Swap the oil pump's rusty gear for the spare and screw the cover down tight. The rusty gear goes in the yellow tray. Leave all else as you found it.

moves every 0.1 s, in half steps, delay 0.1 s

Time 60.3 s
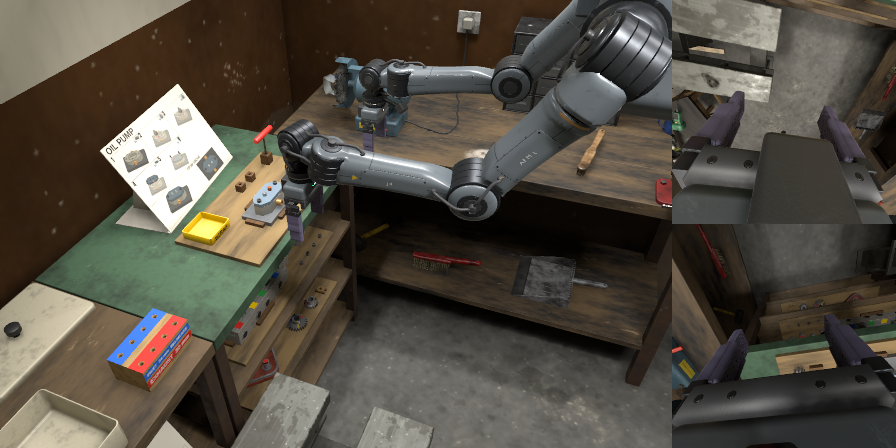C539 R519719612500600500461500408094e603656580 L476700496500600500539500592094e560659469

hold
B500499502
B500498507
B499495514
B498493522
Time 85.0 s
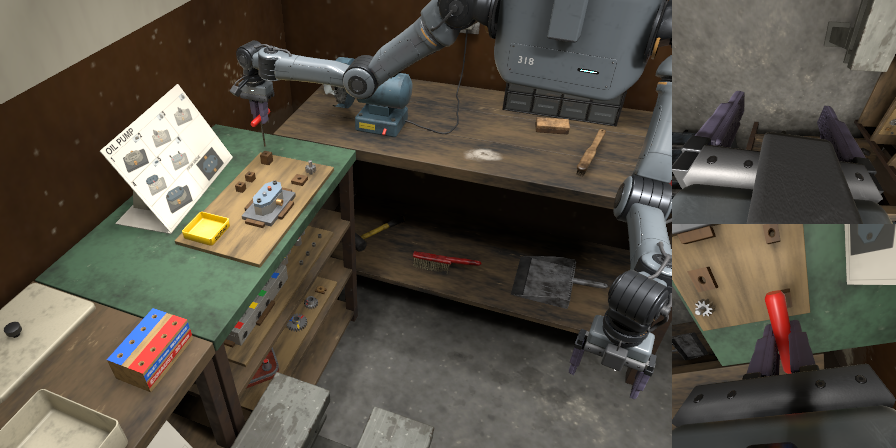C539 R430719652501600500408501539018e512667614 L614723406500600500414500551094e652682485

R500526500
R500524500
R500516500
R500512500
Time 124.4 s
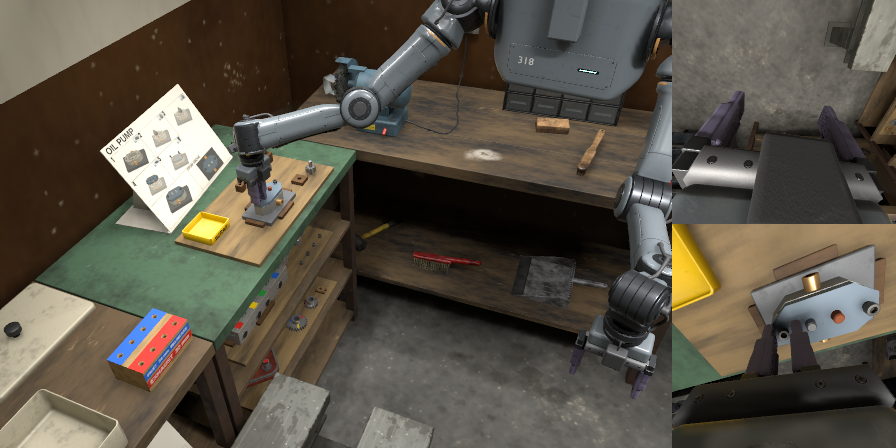C539 R433742578500600500560500580020e507664566 L614723406500600500414500551094e652682485

R500500500500510500500
hold
hold
hold
hold
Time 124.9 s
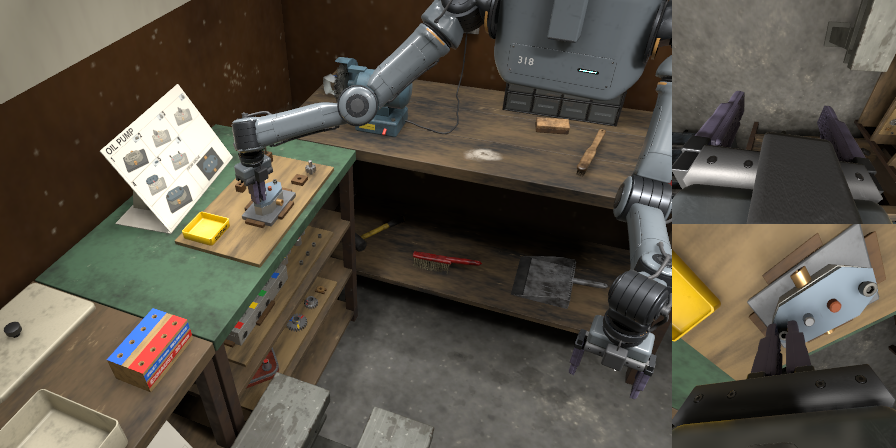C539 R433742578500600500572500570012e507663566 L614723406500600500414500551094e652682485

R500500498500474500500
R500500498500442500500e512518511
R500500500500414500500
R500500500500394500500
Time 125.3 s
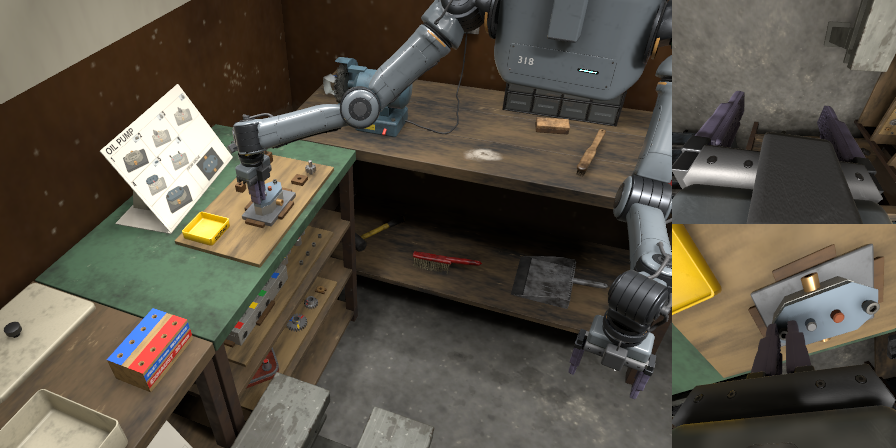C539 R433742578500600500548500588012e508664567 L613723406500600500414500551094e652682485

R500500500500386500500e522532526
R500500500500384500500
R500500502500384500500
R500500502500382500500
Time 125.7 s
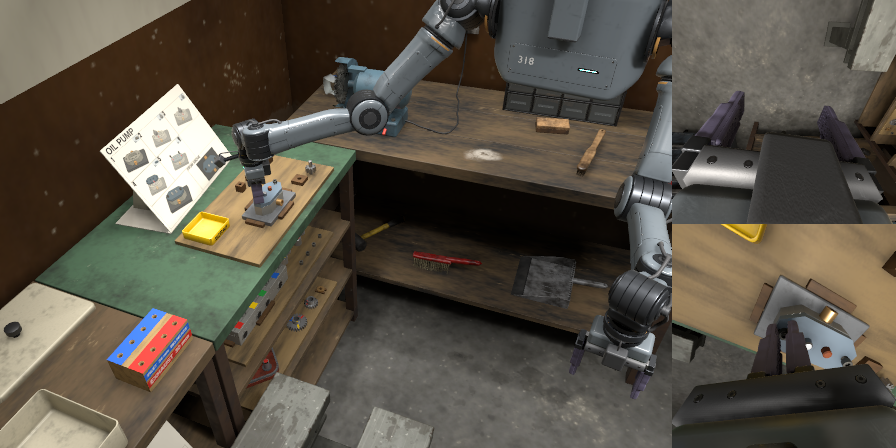C539 R433742578500600500464500593012e513671572 L614723406500600500414500551094e652682485

R500500502500382500500
R500500502502384500500
R499500504502384500500
R499500504500382500500
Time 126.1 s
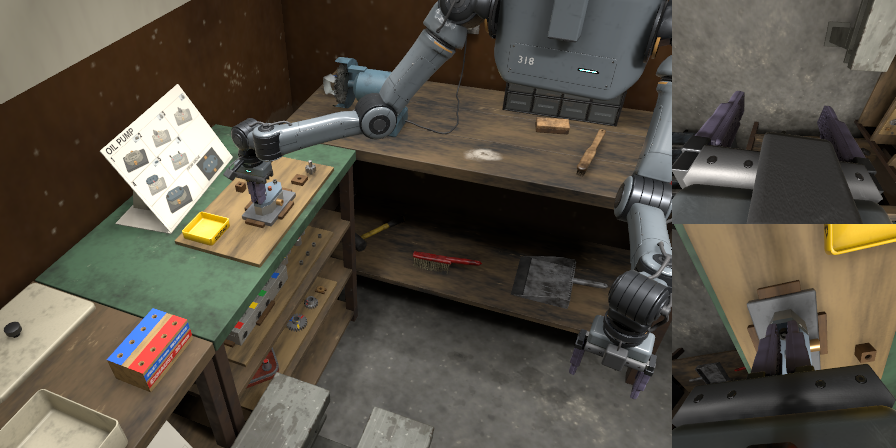C539 R434742577500600500405500530012e518677578 L614723406500600500414500551094e652682485

R499500504500382500500
R497500503500384502500
R497500503500384502500
R497500503501384502500
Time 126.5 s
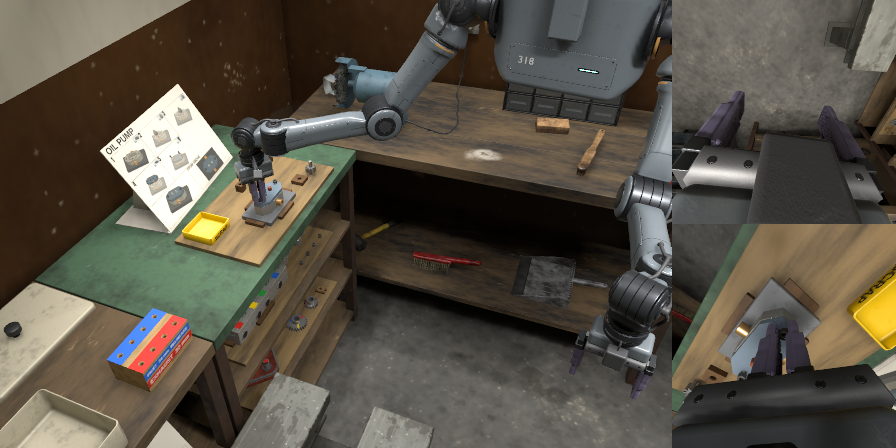C539 R434742577501600499417500444012e522681582 L614723406500600500414500551094e652682485

R495500503501382502500
R495500503500382502500
R495500503500384502500
R496500501500384502500
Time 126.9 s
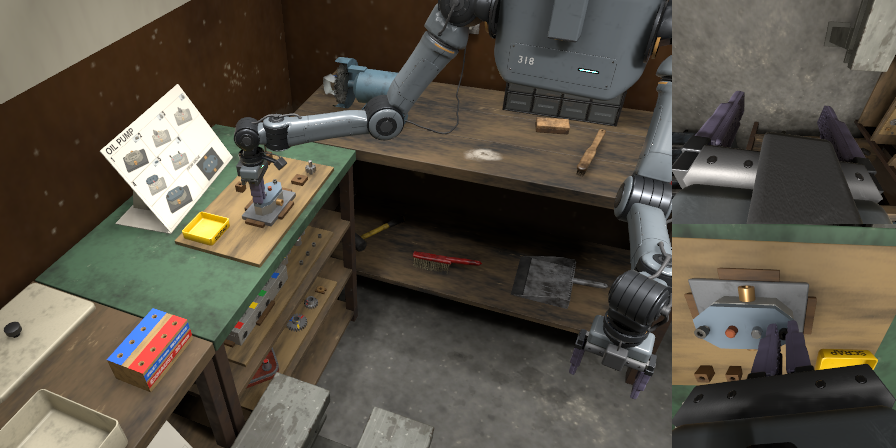C539 R434742578501600500492500400012e524682585 L614723406500600500414500551094e652682485

R496500501500382502500
R496500501500384502500
R496500501500384502500
R496500499500382502500
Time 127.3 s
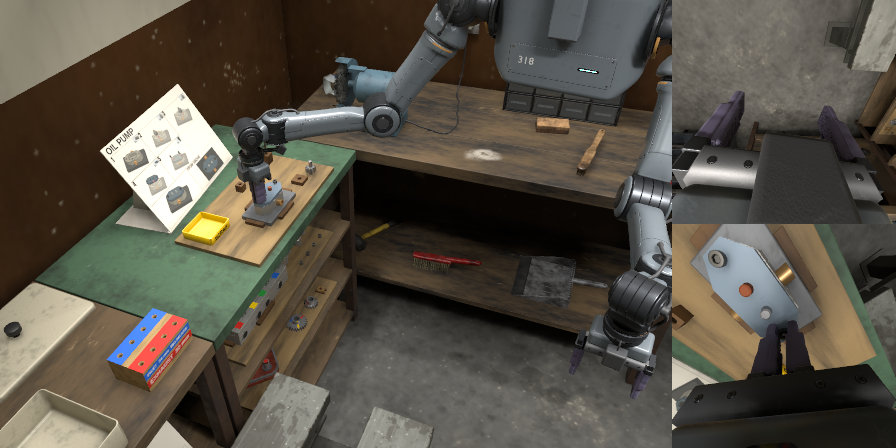C539 R434741578501600500573500432012e522681587 L614723406500600500414500551094e652682485

R496500499500382502500e472480520
R496500499500384500500
R496500499500384500500
R499500498500384502500
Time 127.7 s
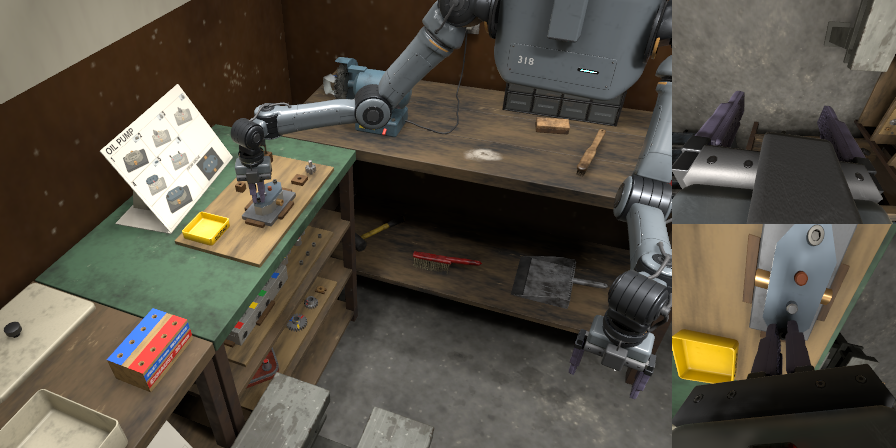C539 R434741578501600501599499515012e517677591 L614723406500600500414500551094e652682485

R499500498498384501500
R499500498498384500500
R499500498500382500500
R500500500500382500500e478472521
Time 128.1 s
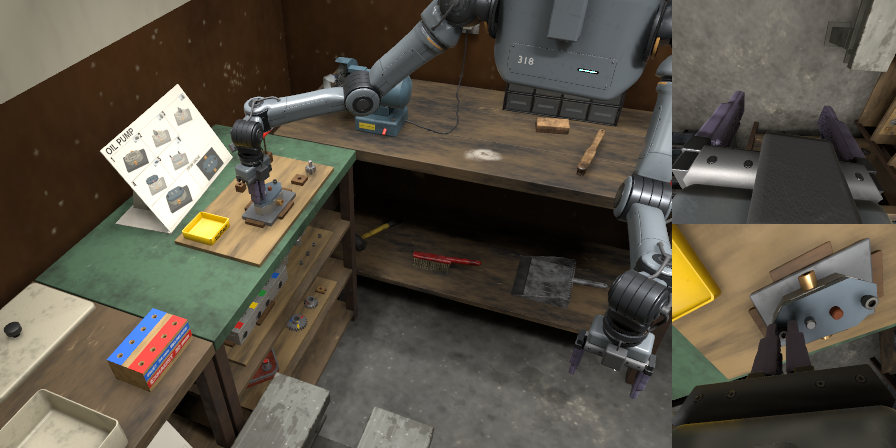C539 R433741578500600500550500587012e510670596 L614723406500600500414500551094e652682485

R500500500500384500500
R500500500500384500500
R500500500500384500500e484478513
R500500500500390500510
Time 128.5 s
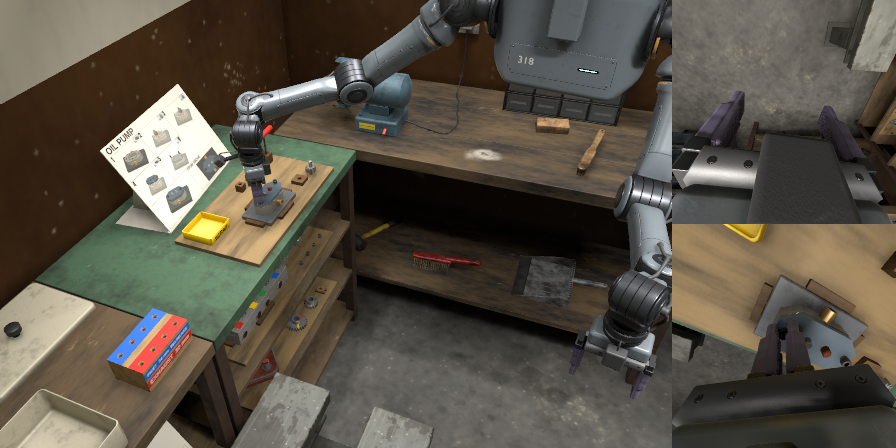C539 R433741578500600500463500593012e505664601 L614723406500600500414500551094e652682485

R500500502500408500508
R500500502500432500500
R500500502500464500500
R500500502500488500500
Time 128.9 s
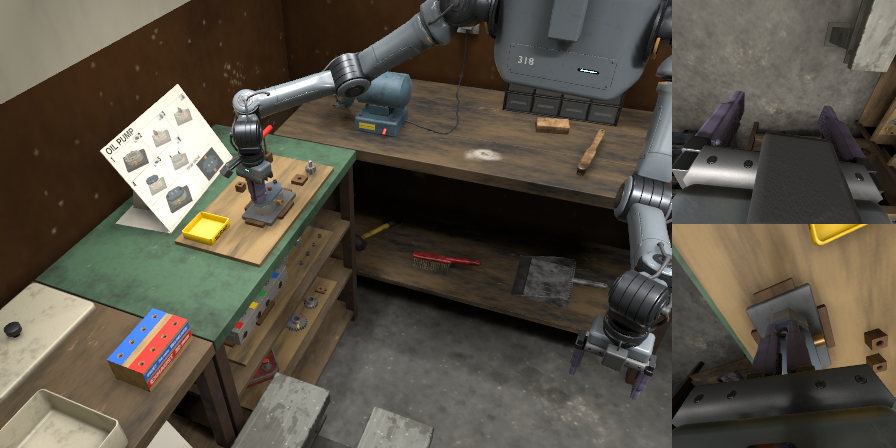C539 R434741578500600500416500554020e502660603 L614723406500600500414500551094e652682485

hold
hold
R500500500500502500500
R500500500
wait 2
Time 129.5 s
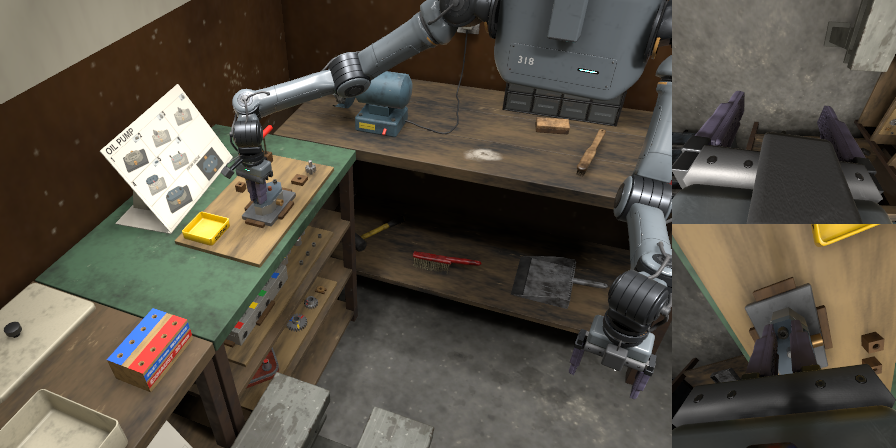C539 R434741578500600500415500552020e502660603 L614723406500600500414500551094e652682485

R500500500500526500500
R500500500500556500500e508514494
R500500500500584500500
R500500500500606500500
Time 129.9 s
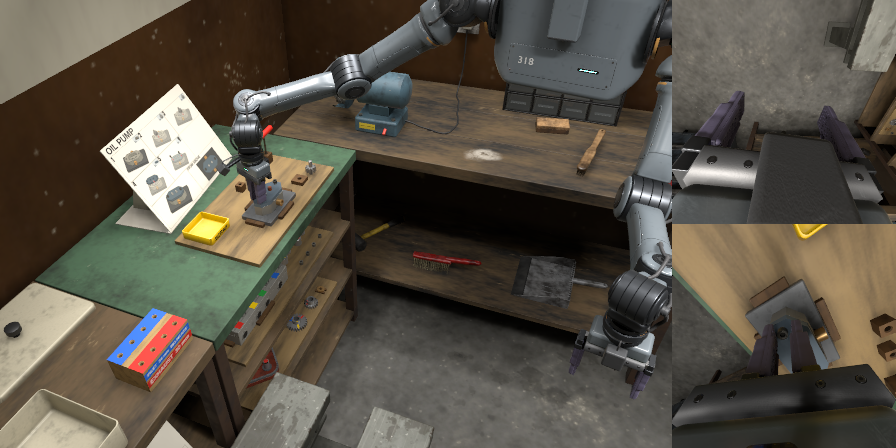C539 R433741578500600500433500575020e503661602 L614723406500600500414500551094e652682485

R500500500500616500500e516524485
R500500500500616500500
R502502500500616500500
R500500500502616500500e524532479
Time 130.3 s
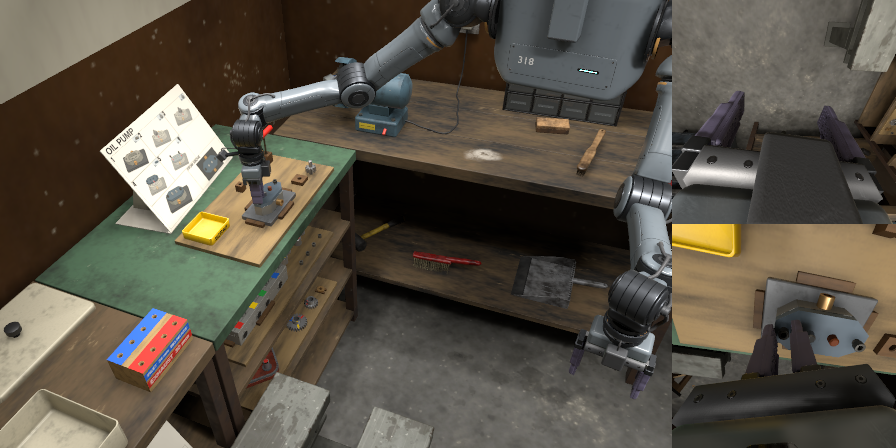C539 R433741578500600500515500599020e506666600 L614723406500600500414500551094e652682485

R500500500502616500500
R500502498500616500500
R500500500500616500500
R500500500500616500500e536532472
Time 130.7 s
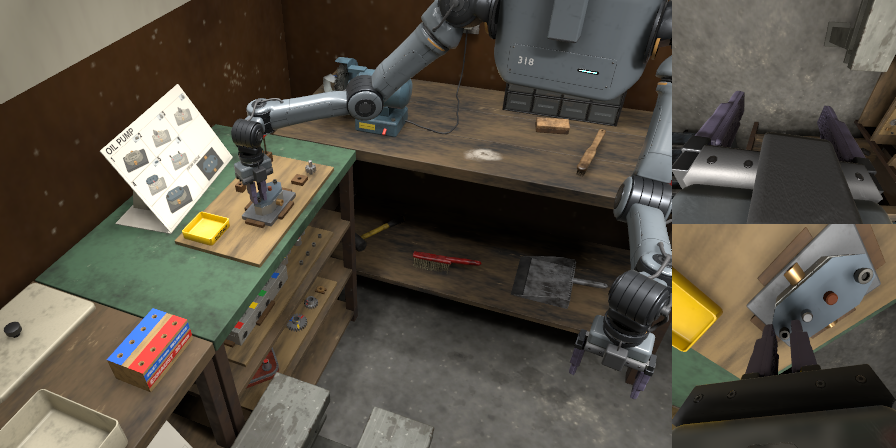C539 R433741578500600500587500550020e512672595 L614723406500600500414500551094e652683485

R500500500502616500500
R502502500502616500500
R498500500502616500500
R498500500500614500500
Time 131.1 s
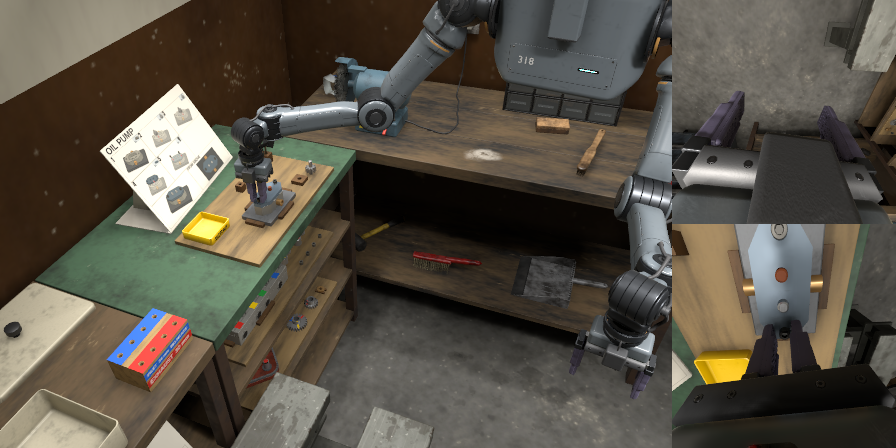C539 R434741578500600500593500462020e519679590 L614723406500600500414500551094e652682485

R500500498500614500500
R500500500502616500500
R500500500502616500500
R498500500502614500500
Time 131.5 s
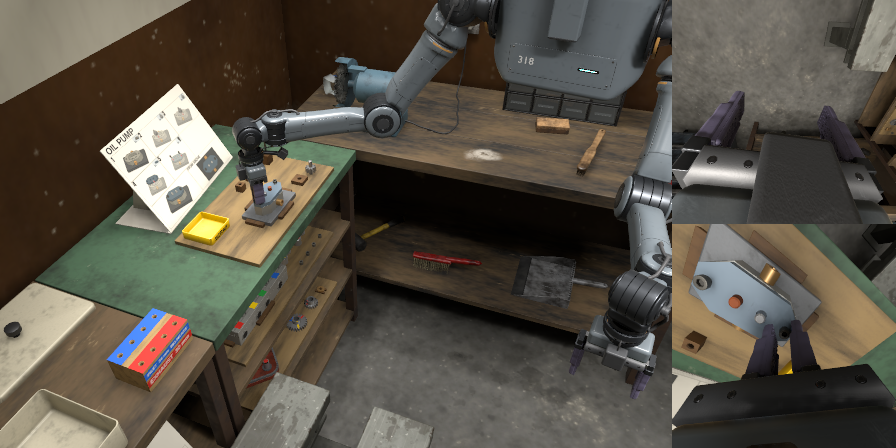C539 R433741578501600500529500404020e522681586 L614723406500600500414500551094e652682485

R500500500500614500500
R500500500500616502500
R500500500502616500500
R500500500502616500500
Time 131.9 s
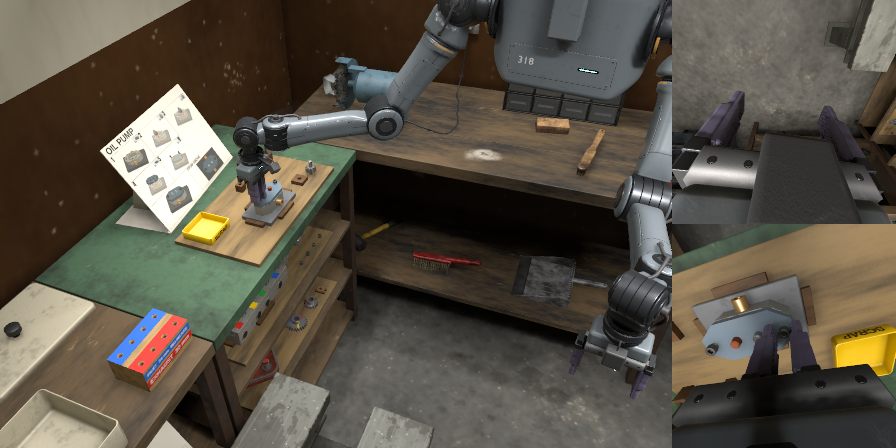C539 R434741578500600500443500418020e524682584 L614723406500600500414500551094e652682485

R498498500500616500500
R500500500500614500500
R500500500502614500500
R500502500500616500500
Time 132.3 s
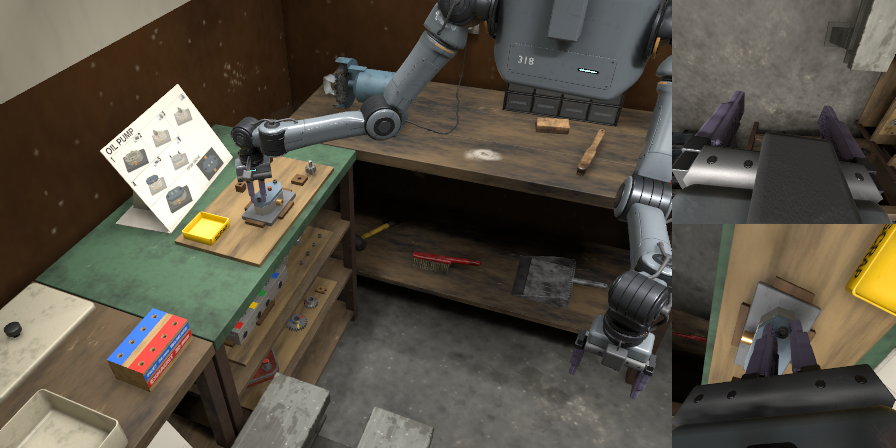C539 R433741578500600500400500493020e521680581 L614723406500600500414500551094e652682485

R500500500500616500500
R500498500500614498500e478480480
R500498500500614498500
R500500502502616500500
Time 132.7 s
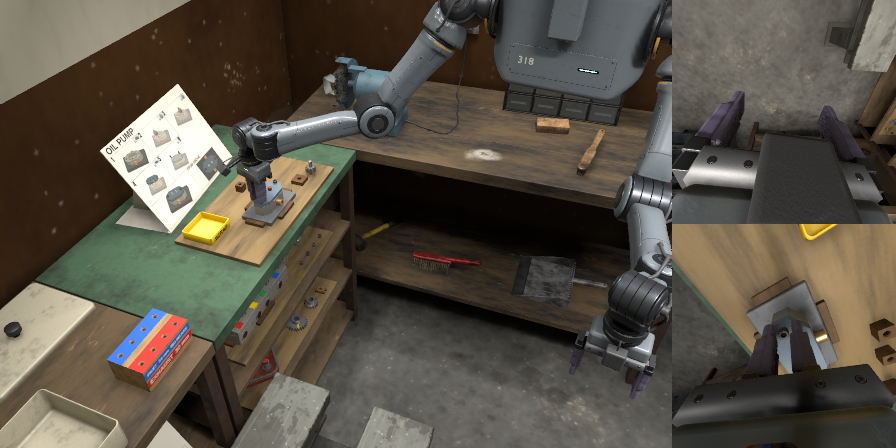C539 R433741578500600499432500573020e517676577 L614723406500600500414500551094e652682485

R498500500502616500500
R500500498500616500500
R500500500500616498500e476466473
R500500500500612498480
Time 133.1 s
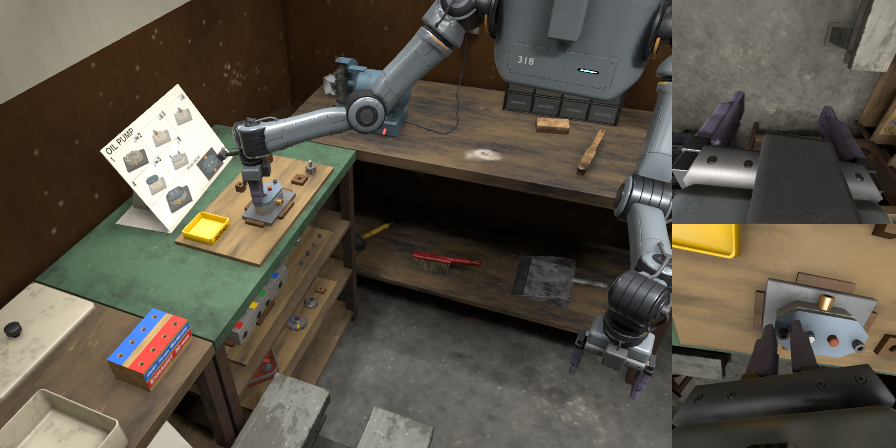C539 R433741578499600499515501599020e511669570 L613723406500600500414500551094e652682485

R500500500500592500500
R500500498500568500500
R500500500502536499500
hold
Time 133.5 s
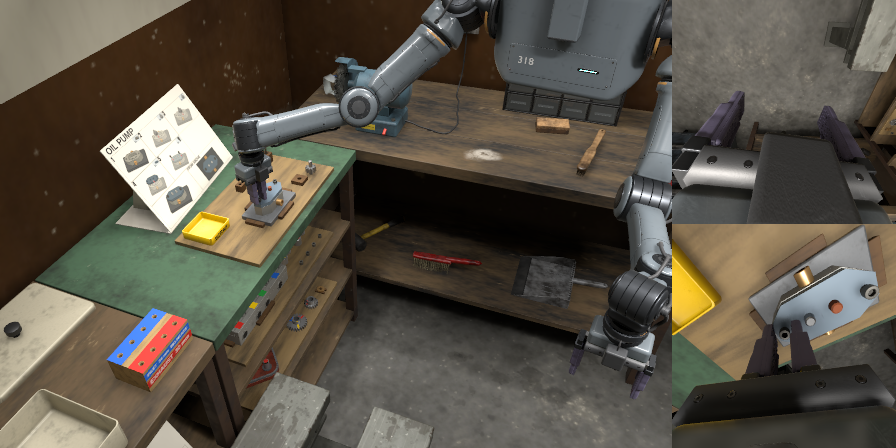C539 R434741578500600500571500571014e508664566 L614723406500600500414500551094e652682485

hold
hold
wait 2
R498498500500474502500
R498498500500444502500
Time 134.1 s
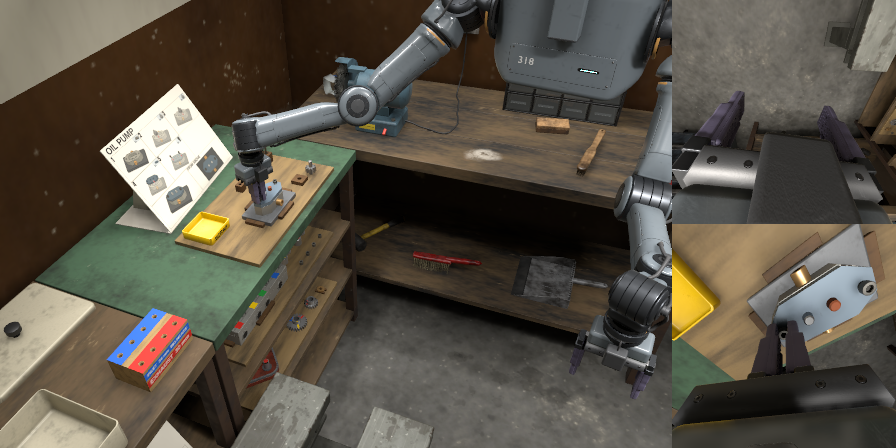C539 R434741578501600500572499570012e507663566 L614723406500600500414500551094e652682485

R498498500500416500500e516524518
R498498501500394500500
R498498501500384500500
R498498501500384500500
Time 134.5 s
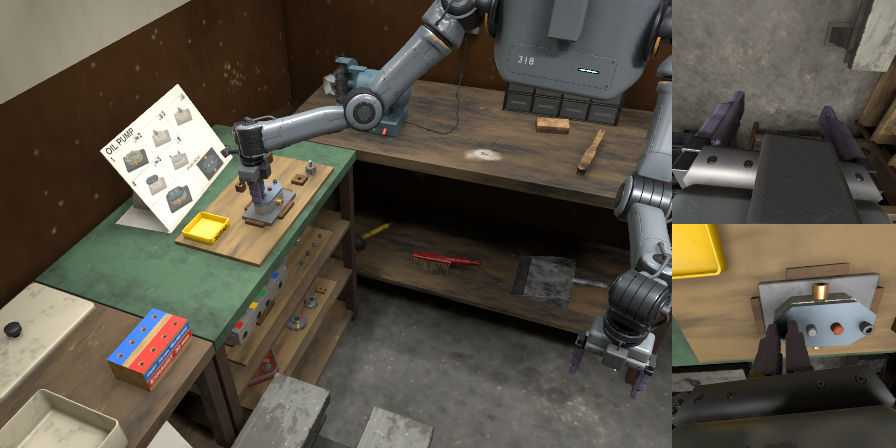C539 R434741578500600500519500598012e510668569 L614723406500600500414500551094e652682485

R498498501500384500500e529538532
R498498501500382500500
R498498501500382500500
R498498501500384500500
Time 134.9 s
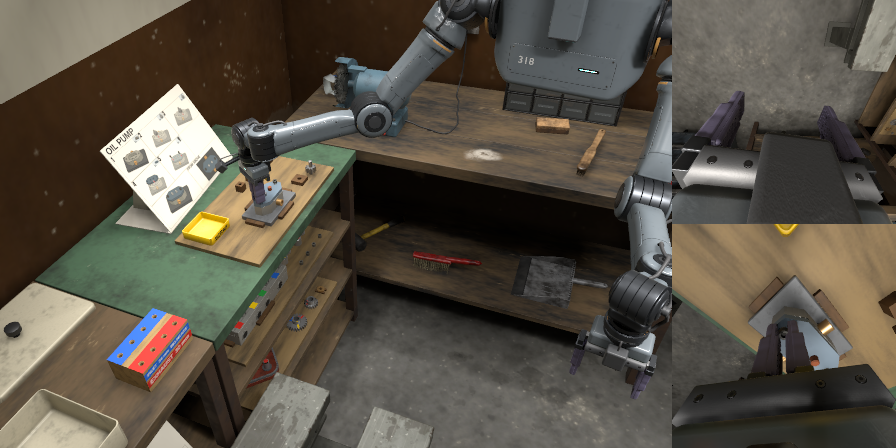C539 R434741578500600500434500575012e516675576 L614723406500600500414500551094e652682485

R498498501500384500500
R498498501500384500500
R498498501500384500500
R498498501500384500500
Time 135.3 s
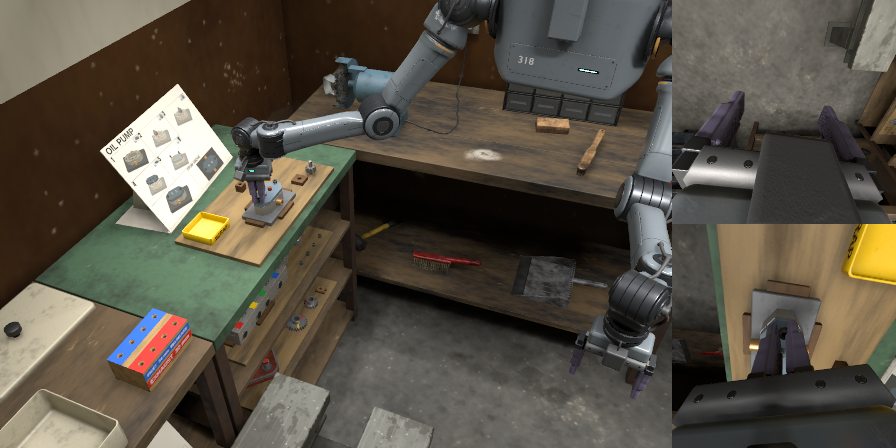C539 R434741578500600500400500496012e521680581 L614723406500600500414500551094e652682485

R498498501500384500500
R498498501500384500500
R498498501500384500500
R498498501500384500500
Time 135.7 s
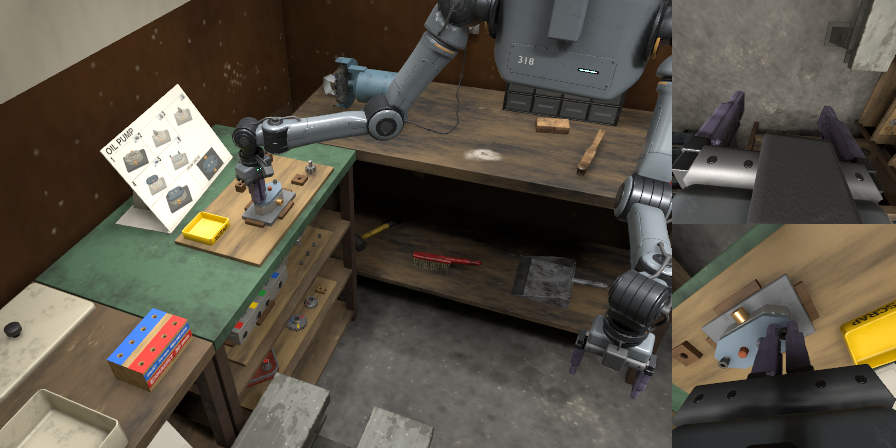C539 R434741578500600500441500419012e523682584 L614723406500600500414500551094e652682485

R498498501500384500500
R498498501500384500500
R498498501500384500500
R498498501500384500500
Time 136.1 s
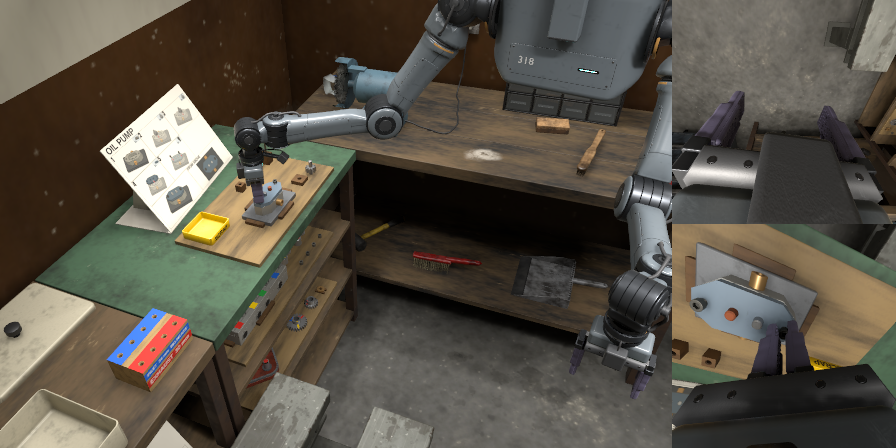C539 R434741578500600500526500403012e523682586 L614723406500600500414500551094e652682485

R498498501500384500500
R498498500498384500500
R498498500500384500500
R498498500500382500500e470476521
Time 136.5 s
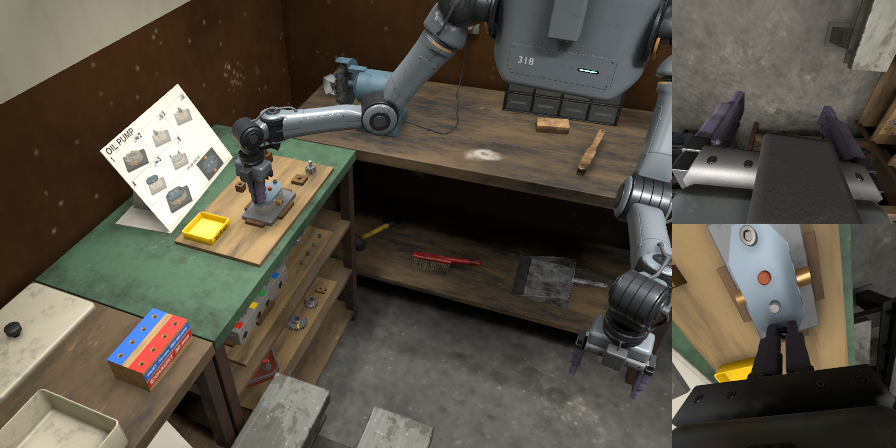C539 R434741578500600500592500460012e520680588 L614723406500600500414500551094e652682485

R498498500500382500500
R498498500500384500500
R498498500500384500500
R498498500498384500500
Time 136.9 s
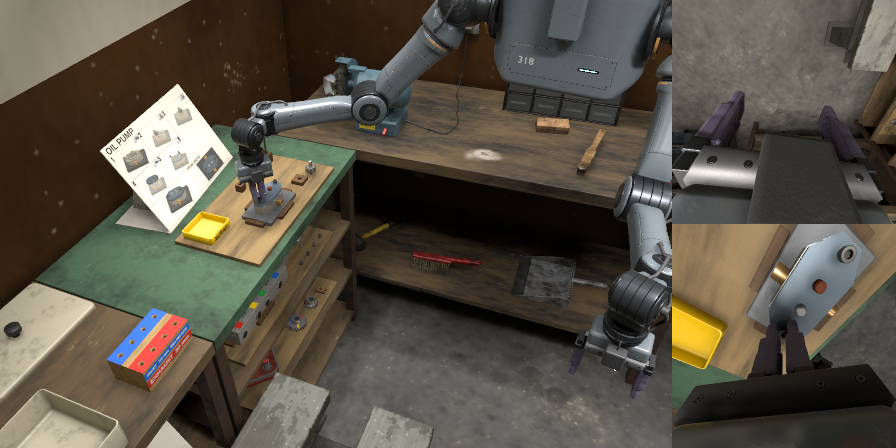C539 R434741578500600501588500547012e514674593 L614723406500600500414500551094e652682485

R498498500498384500500
R498498500500384500500
R498498500500384500500e481476518
R500500500500384500500
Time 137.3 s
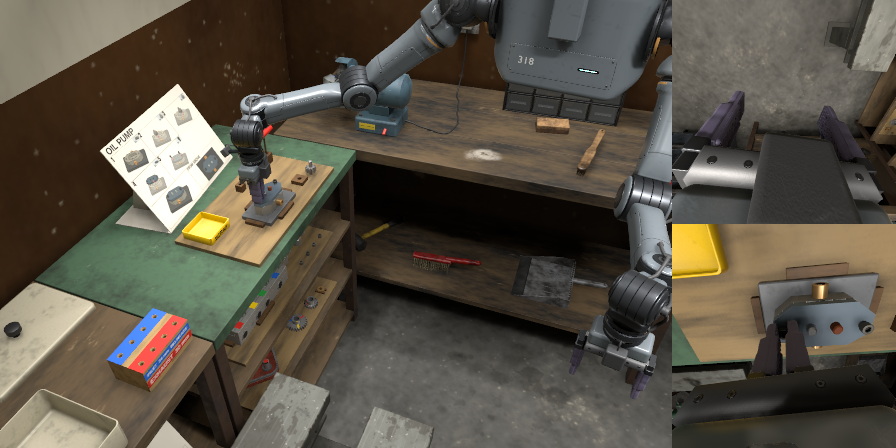C539 R434741578500600500519500598012e507666599 L614723406500600500414500551094e652682485

R500500500498384500500
R498498501498388500500
R500498500498408500500
R500498500500432500500e495492503
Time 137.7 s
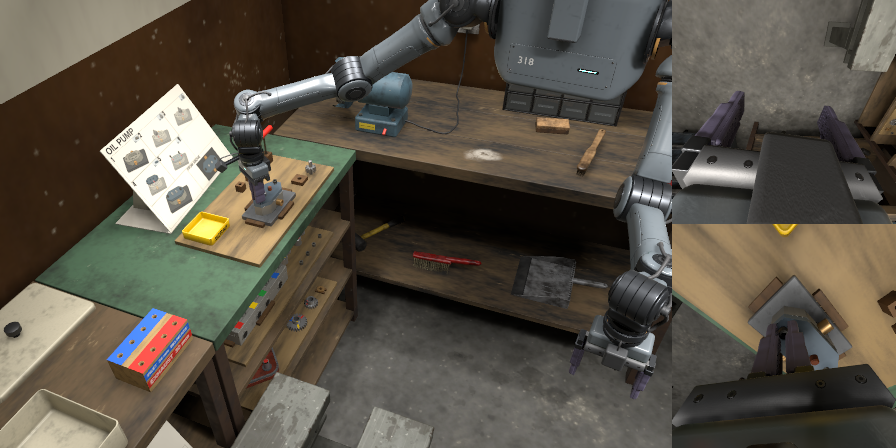C539 R434741578500600500436500576012e503661602 L614723406500600500414500551094e652682485

R500498500500462500500
R498496500
hold
hold
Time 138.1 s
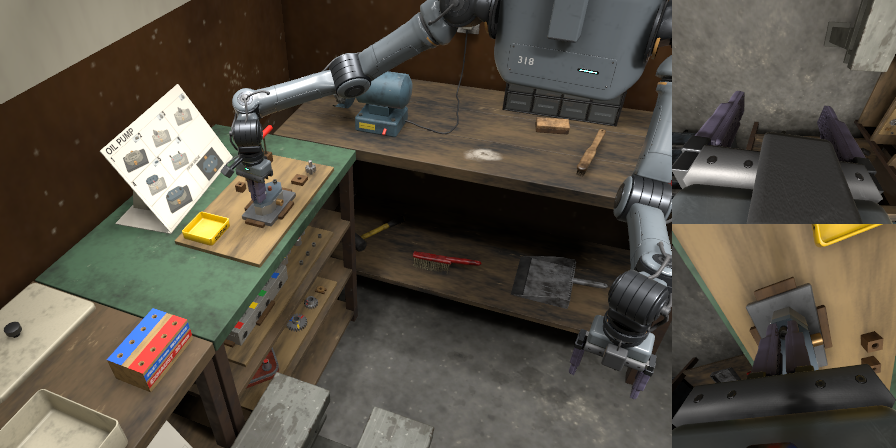C539 R434740578500600500414500552012e502660603 L614723406500600500414500551094e652682485

hold
R502502500
R500504500500500500510
R500504500500500500509
hold
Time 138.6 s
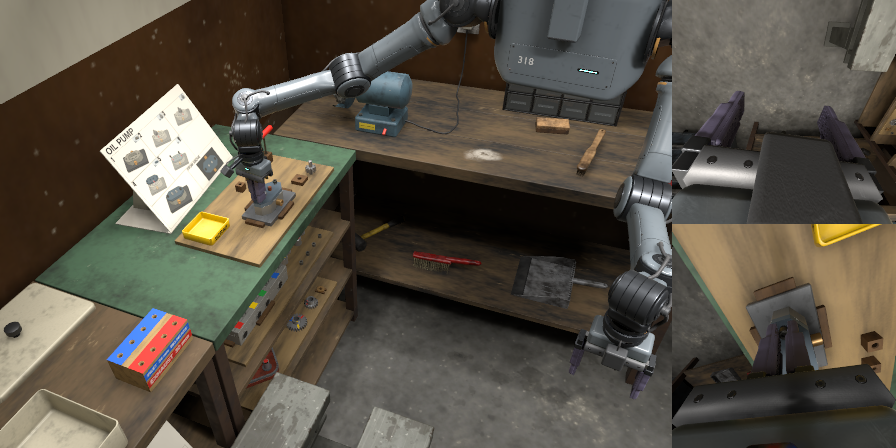C539 R434741578500600500415500552012e502660603 L614723406500600500414500551094e652682485

hold
R500498500500500500540
R500490500500502500540
R500480502500508500540
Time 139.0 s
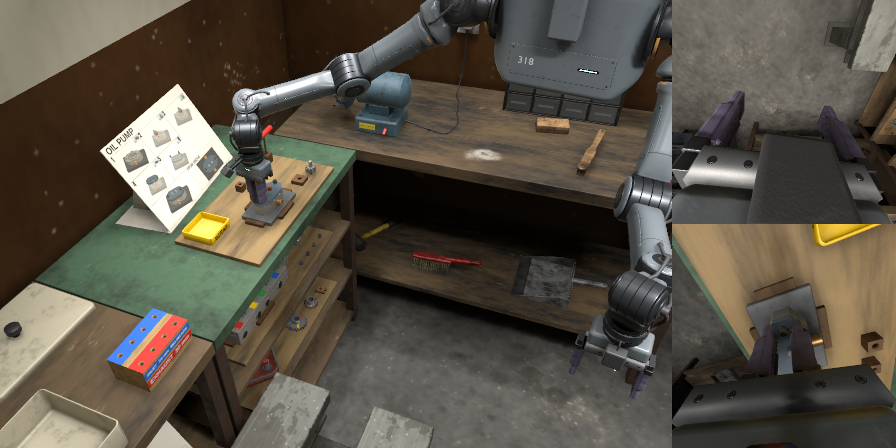C539 R434741578500600500415500552021e502660603 L614723406500600500414500551094e652682485

R501480504500528500540
R504486507500556500534
R506494510500580500500
R505498512500596500500e514520495
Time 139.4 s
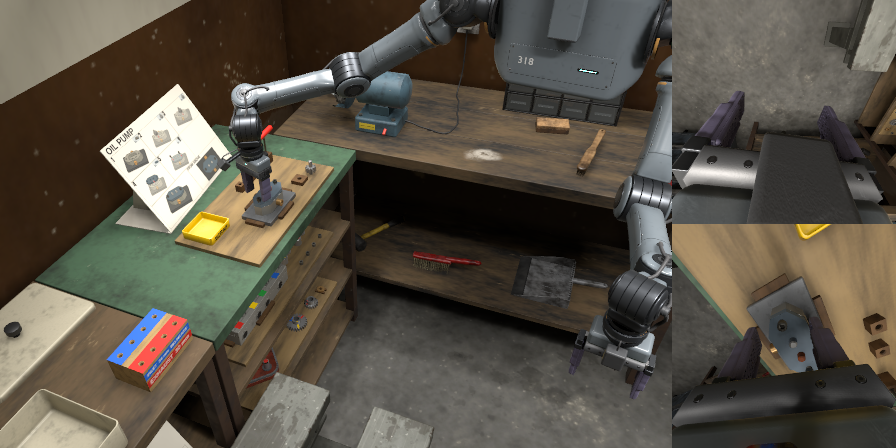C539 R434737579500600500429500570061e503660603 L613723406500600500414500551094e652682485

R505500512500604500500e516524492
R507502512500604500500e516522492
R507500514500604500500e516522492
R505500514500604500500e521528481
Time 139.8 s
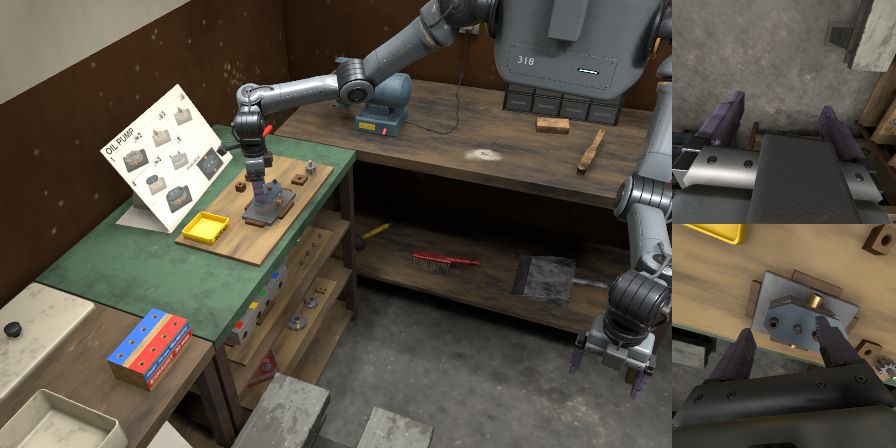C539 R435737581500600500498500600075e506665602 L614723406500600500414500551094e652682485

R503500511500604500500e534544461
R506502510500604500500e549558446
R509504513502604499500e551554453
R509500515502606499500
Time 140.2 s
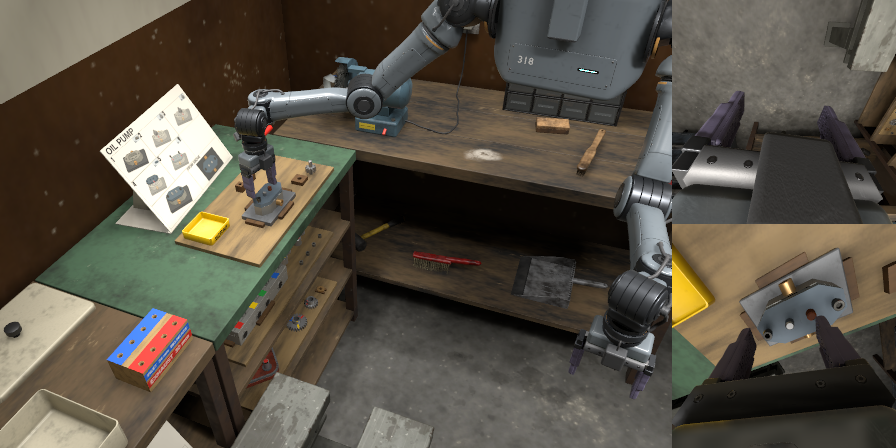C539 R436737584500600499570501571075e513674595 L614723406500600500414500551094e652682485

R507498514502606500500
R505500514502602500500
R505506512500590500500
R504510509500574502500
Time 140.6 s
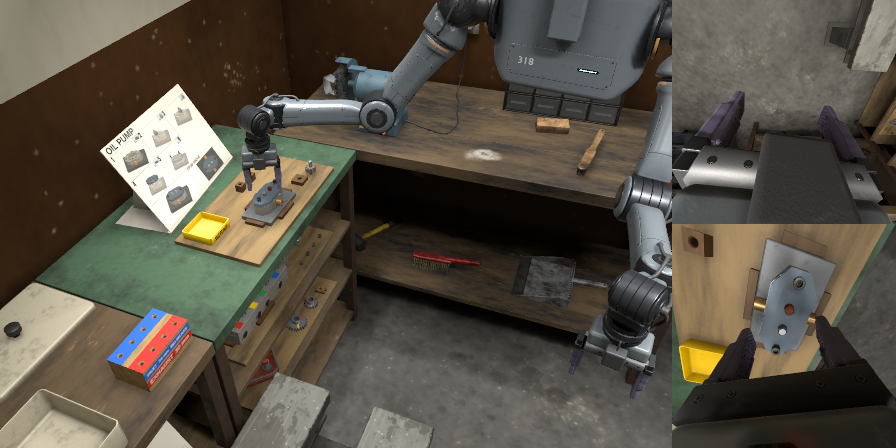C539 R438737587501600500600499498075e522681590 L614723406500600500414500551094e652682485

R503520505502546500500
R500530502502518500500
R498530501
R500526502500500500460
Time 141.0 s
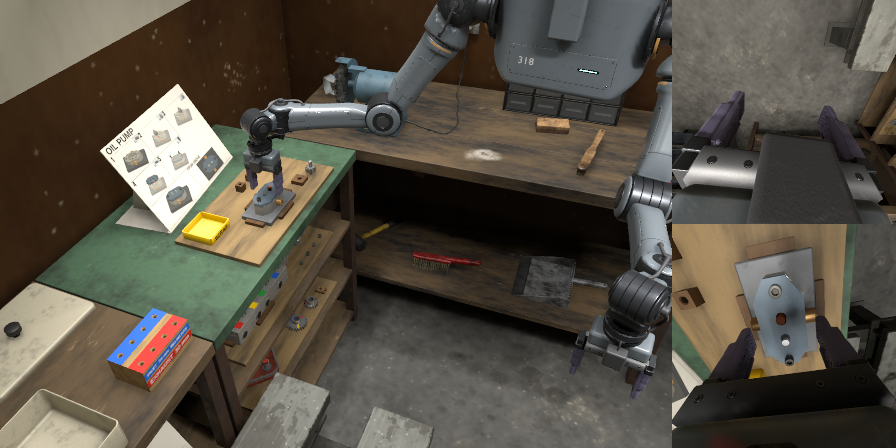C539 R438741589500600500592500461075e525683591 L614723406500600500414500551094e652682485

R500514500500500500460
R500504498500500500460
hold
hold
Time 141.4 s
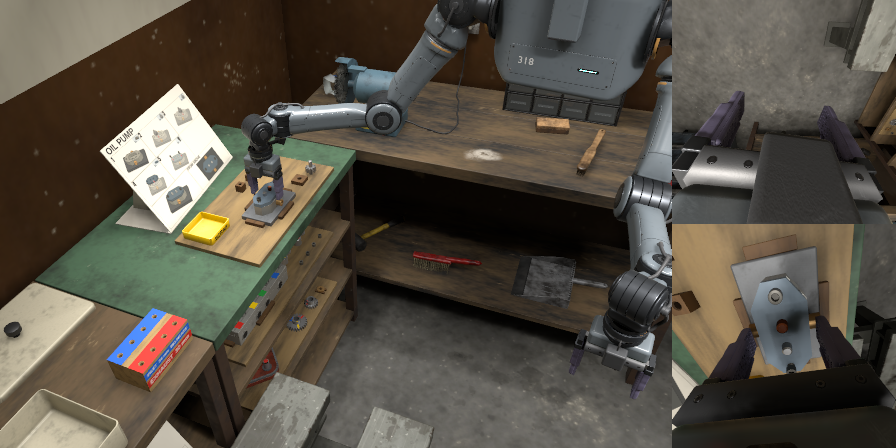C539 R438745589500600500592500460075e524683593 L614723406500600500414500551094e652682485

R500500500500500500460
R500500500500500500490
R500500500500500500490
R500500500500500500490
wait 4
R500488500
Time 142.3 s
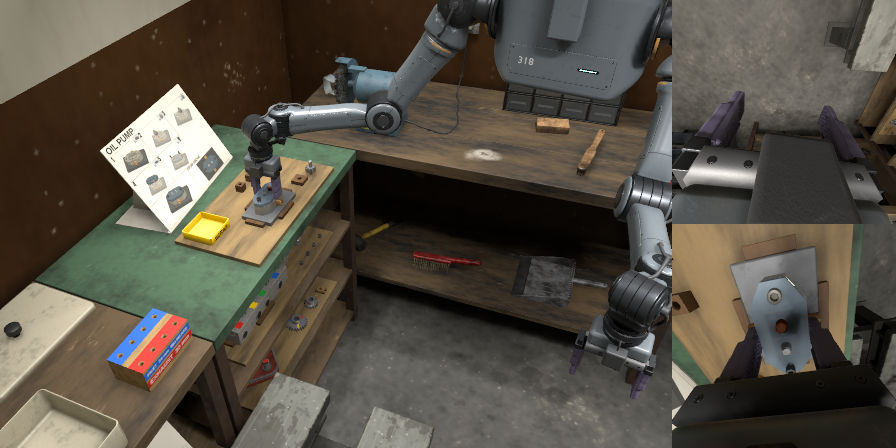C539 R438745589500600500592500460057e524683593 L614723406500600500414500551094e652682485

R500476500
R498468500
R498462500
R499462496
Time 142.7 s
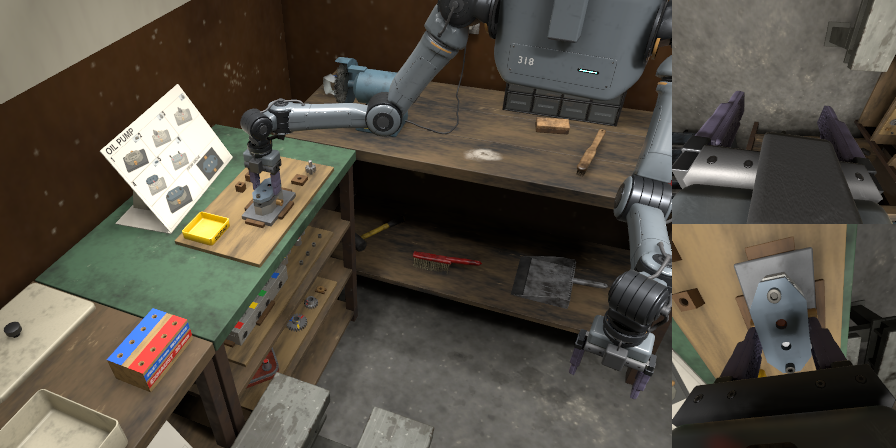C539 R438740589500600500592500460057e525683591 L614723406500600500414500551094e652682485

R499466489
R497476470
R495486447
R491496419
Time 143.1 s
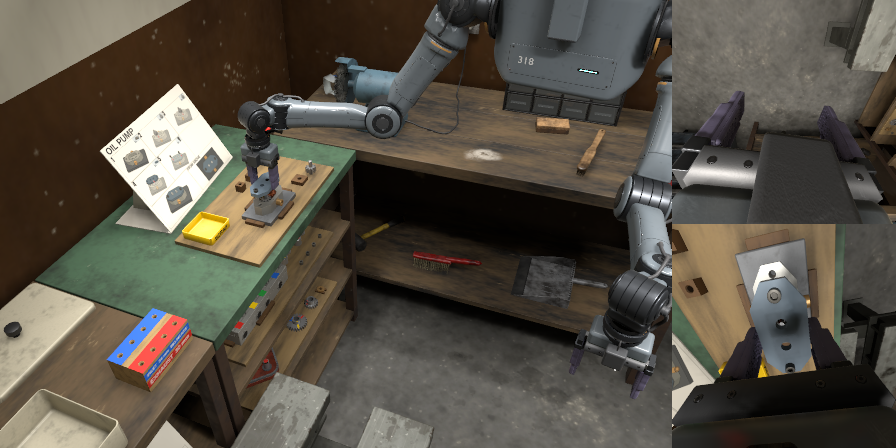C539 R438733584500600500592500460057e524683587 L614723406500600500414500551094e652682485

R489498402
R490498392
R490500392
R490508407
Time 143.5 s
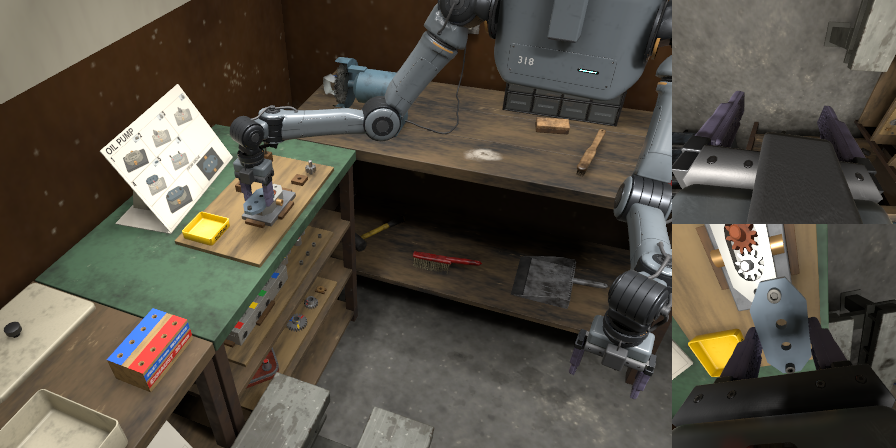C539 R436733562501600501592500460057e522681581 L614723406500600500414500551094e652682485

R491518430498498501500
R495532453
R498542475
R500550490
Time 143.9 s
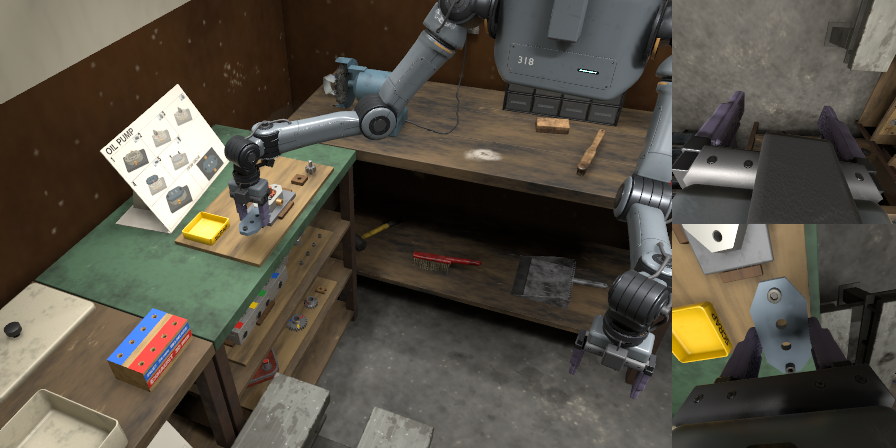C539 R435739548500600500592500461057e518677577 L614723406500600500414500551094e652682485

R500552498
R500552500
R498550501
R498540501
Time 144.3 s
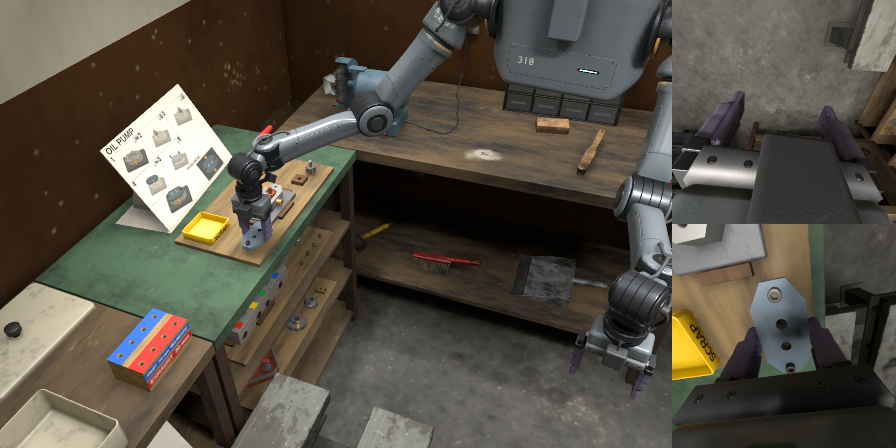C539 R435751547500600500592500461057e516675578 L614723406500600500414500551094e652682485

R500530500500500500519
R500516500
R500504500
hold
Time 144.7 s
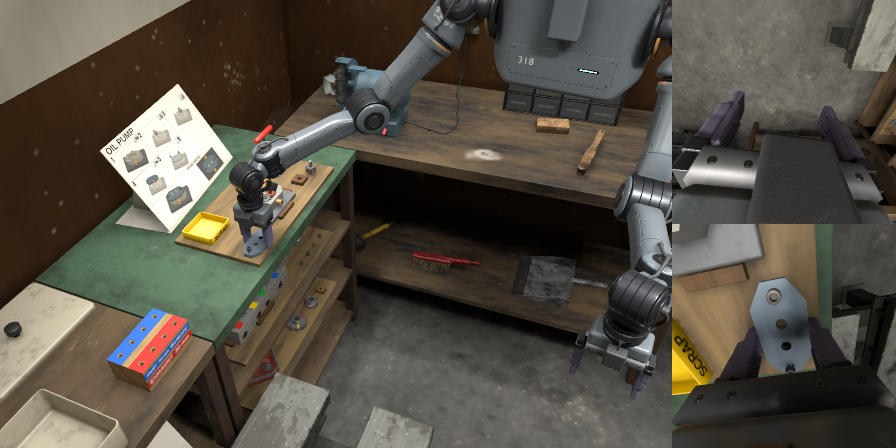C539 R435756547500600500592500461057e513673578 L614723406500600500414500551094e652682485

hold
hold
hold
hold
R500488500
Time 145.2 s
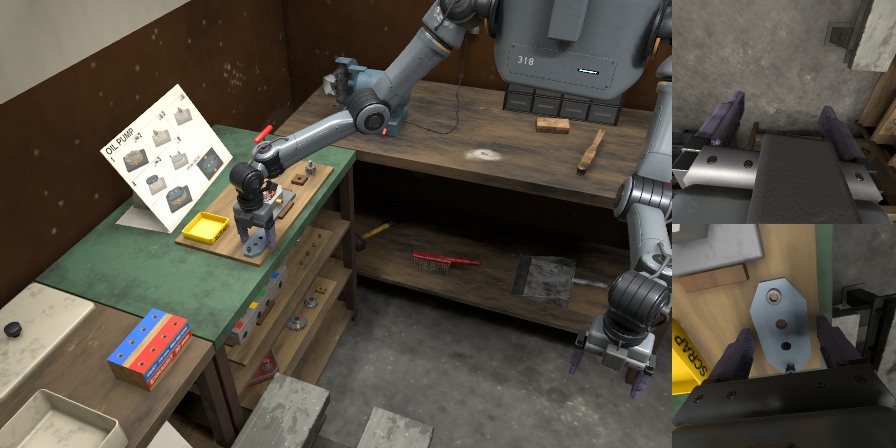C539 R435756547500600500592500461076e513673578 L614723406500600500414500551094e652682485

R500472500
R500450500
R500434502500500500460
R500430515500500500460
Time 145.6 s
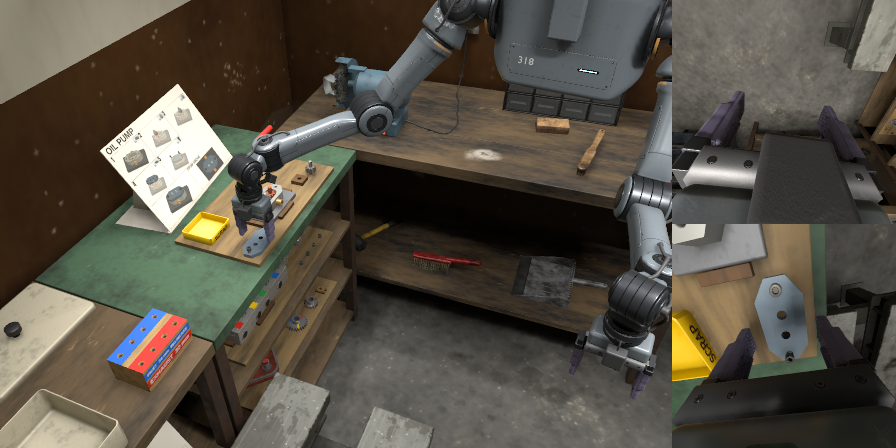C539 R435748547500600500592500461076e515675578 L614723406500600500414500551094e652682485

R504436534500500500460
R508460566
R512484592502500499500
R515498607502500499463
